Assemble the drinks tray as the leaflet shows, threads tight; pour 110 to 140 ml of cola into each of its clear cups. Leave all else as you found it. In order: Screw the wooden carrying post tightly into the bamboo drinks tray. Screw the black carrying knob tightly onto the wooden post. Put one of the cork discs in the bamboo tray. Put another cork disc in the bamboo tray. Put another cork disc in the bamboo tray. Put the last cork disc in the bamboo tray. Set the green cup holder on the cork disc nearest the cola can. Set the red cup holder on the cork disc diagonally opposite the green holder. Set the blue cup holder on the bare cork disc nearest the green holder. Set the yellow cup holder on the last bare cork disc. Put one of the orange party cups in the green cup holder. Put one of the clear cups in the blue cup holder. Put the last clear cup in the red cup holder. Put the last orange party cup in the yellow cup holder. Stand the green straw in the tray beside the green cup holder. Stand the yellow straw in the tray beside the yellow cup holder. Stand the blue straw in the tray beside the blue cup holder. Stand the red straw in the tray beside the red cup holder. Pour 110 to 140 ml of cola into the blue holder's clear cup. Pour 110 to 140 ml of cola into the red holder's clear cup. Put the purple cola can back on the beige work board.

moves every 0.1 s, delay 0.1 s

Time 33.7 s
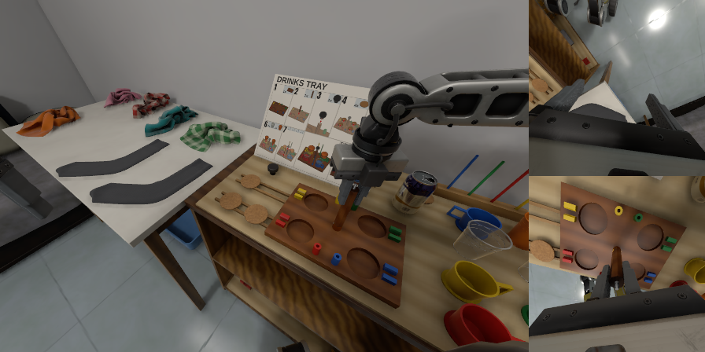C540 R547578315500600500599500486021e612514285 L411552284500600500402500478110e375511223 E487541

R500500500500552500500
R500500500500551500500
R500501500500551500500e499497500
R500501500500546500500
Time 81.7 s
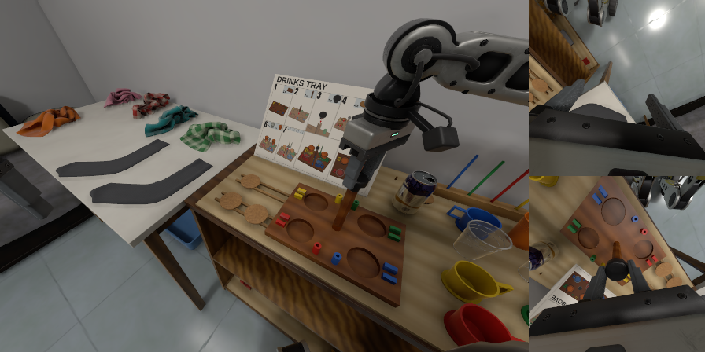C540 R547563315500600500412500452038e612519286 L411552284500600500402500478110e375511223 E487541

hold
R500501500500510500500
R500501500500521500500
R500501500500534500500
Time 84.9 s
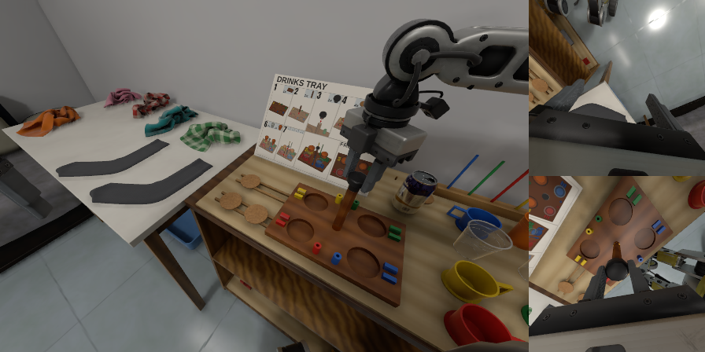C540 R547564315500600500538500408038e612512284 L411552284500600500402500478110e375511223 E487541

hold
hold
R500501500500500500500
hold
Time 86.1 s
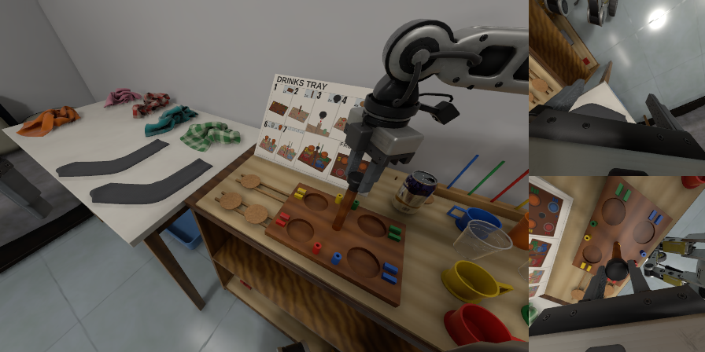C540 R547564315500600500520500402038e612512284 L411552284500600500402500478110e375511223 E487541

hold
hold
R500501500500506500500
R500501500500513500500
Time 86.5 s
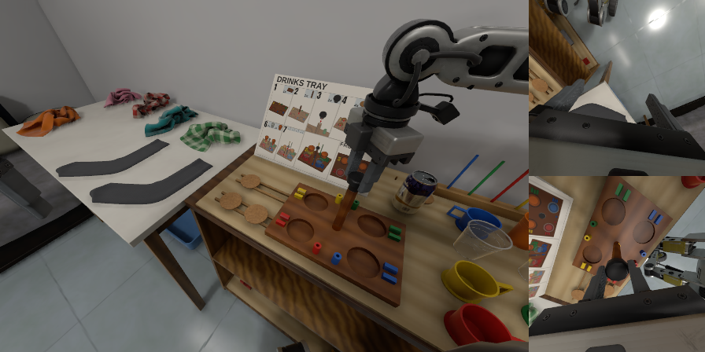C540 R547564315500600500518500402038e612512284 L411552284500600500402500478110e375511223 E487541

R500501500500516500500
R500501500500515500500e500497499
R500501500500509500500
R500501500500503500500
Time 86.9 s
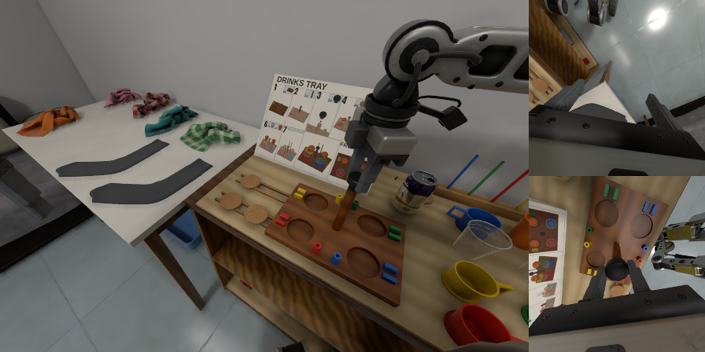C540 R547564315500600500496500400038e612512284 L411552284500600500402500478110e375511223 E487541

hold
hold
hold
R500501500500500500510
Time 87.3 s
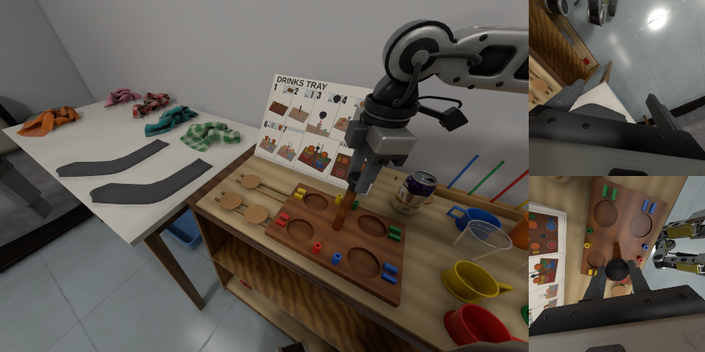C540 R547564315500600500495500400038e612511284 L411552284500600500402500478110e375511223 E487541

hold
hold
hold
R500499500500495500500
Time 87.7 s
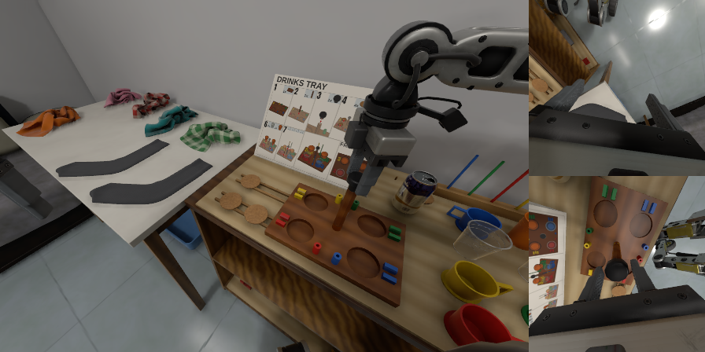C540 R547564315500600500495500400048e612512284 L411552284500600500402500478110e375511223 E487541

R500499500500486500500
R500500500500473500500
R500500500500460500500
R500500500500452500500e500500500
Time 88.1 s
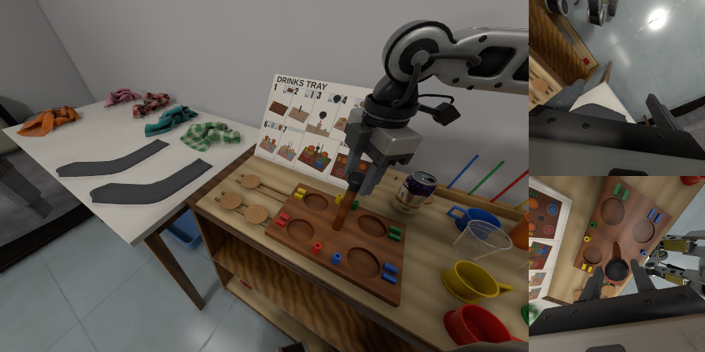C540 R547564315500600500525500403048e612512284 L411552284500600500402500478110e375511223 E487541

R500500500500449500500
R500500500500448500500
R501501500500448500500
R500500501500449500500
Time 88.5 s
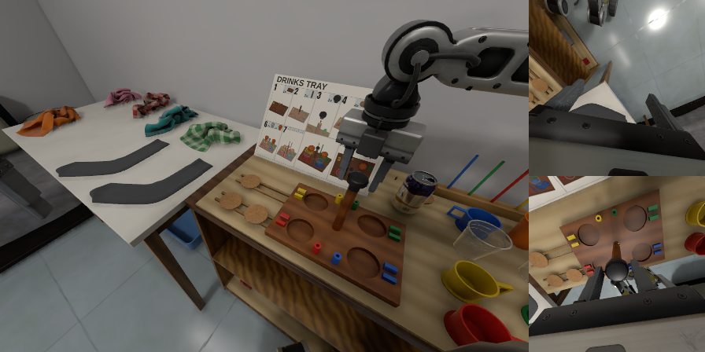C540 R547564315500600500585499448048e612513284 L411552284500600500402500478110e375511223 E487541

R500500500500449500500e500501500
R500500500500456500500
R500500500500468500500
R500500500500481500460
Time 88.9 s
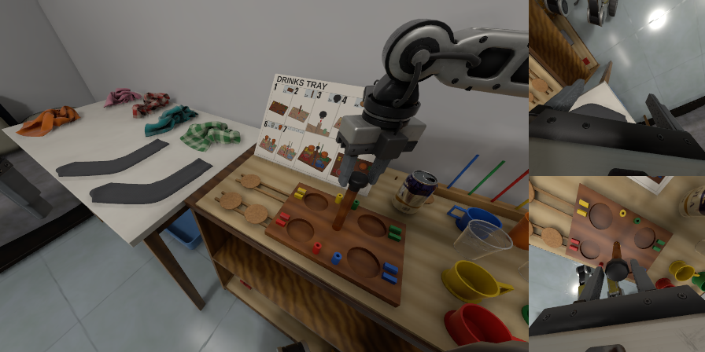C540 R547564315501600500599499514048e612514285 L411552284500600500402500478110e375511223 E487541

R500500500500492500460
R500500500500498501461
hold
R500500500500503500500
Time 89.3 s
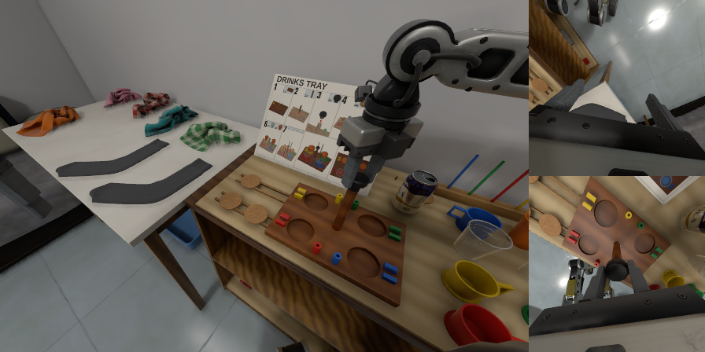C540 R547564315500600500596500526038e612515285 L411552284500600500402500478110e375511223 E487541

R500500500500508500500
R500500500500514500500
R500500500500518500500
R500500500500518500500
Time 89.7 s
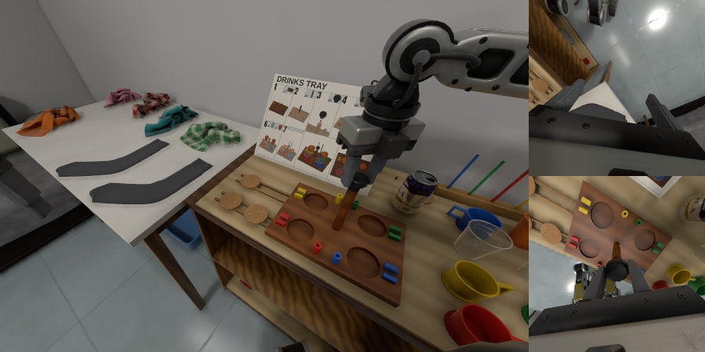C540 R547564315500600500599500511038e612515285 L411552284500600500402500478110e375511223 E487541

R500500500500515500500
R500500500500510500500
R500500500500505500500
hold
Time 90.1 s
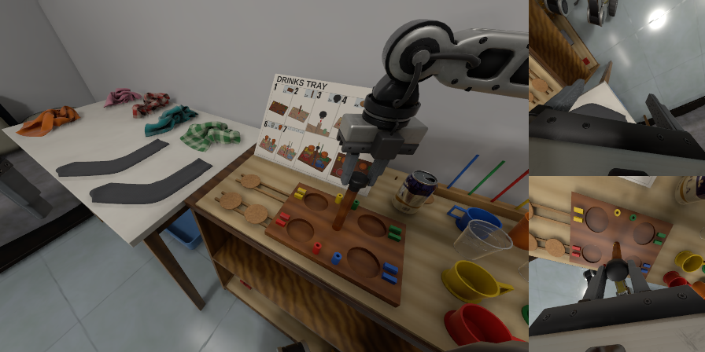C540 R547564315500600500600500492038e612515285 L411552284500600500402500478110e375511223 E487541

hold
hold
hold
R500500500500507500500e500496499
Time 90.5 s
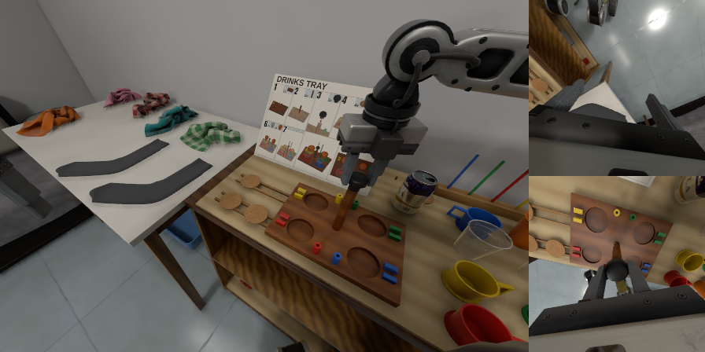C540 R547564315500600500600500491038e612515285 L411552284500600500402500478110e375511223 E487541

R500500500500515500500
R500500500500520500500
R500500500500523500500
R500500500500522500500
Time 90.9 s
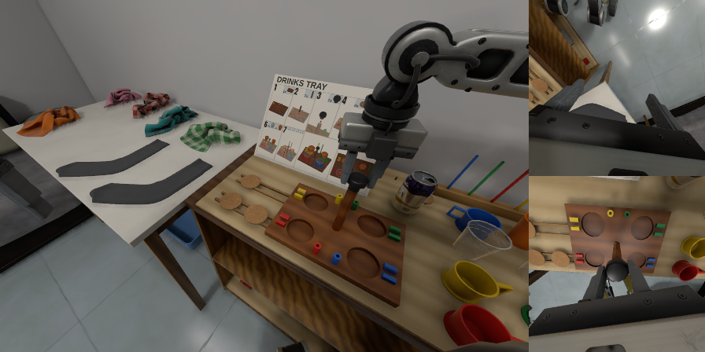C540 R547564315500600500595500469038e612514285 L411552284500600500402500478110e375511223 E487541

R500500500500518500500
R500500500500511500500
hold
hold
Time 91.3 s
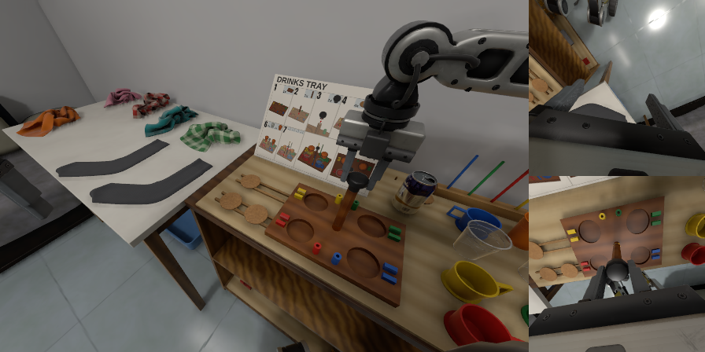C540 R547564315500600500586500450038e612514285 L411552284500600500402500478110e375511223 E487541

hold
hold
R500500500500501500514
hold
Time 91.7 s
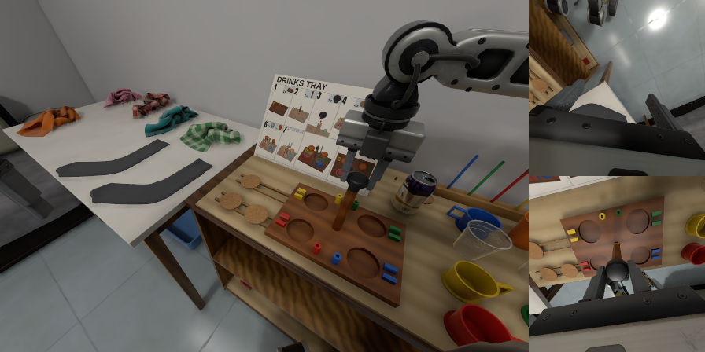C540 R547564315500600500586500450038e612514285 L411552284500600500402500478110e375511223 E487541

hold
hold
hold
hold
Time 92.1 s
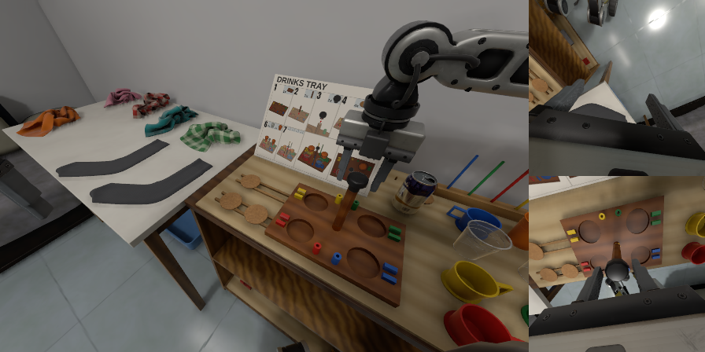C540 R547564315500600500586500449052e612514285 L411552284500600500402500478110e375511223 E487541

R500500500500500500460
R500500500500500500460
R500500500500500500461
hold
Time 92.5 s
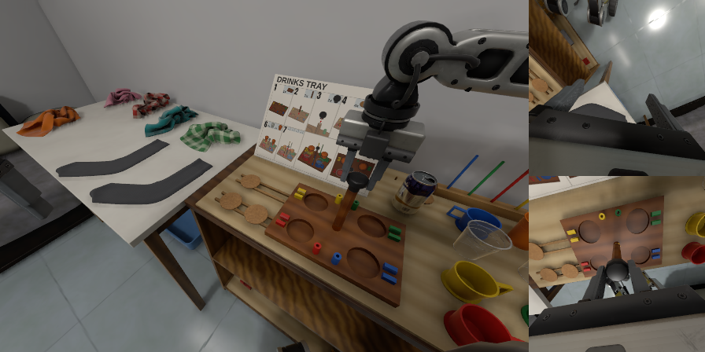C540 R547564315500600500586500449038e612514285 L411552284500600500402500478110e375511223 E487541

R500500500500502500500
R500500500500504500500
R500500500500507500500
R500500500500510500500
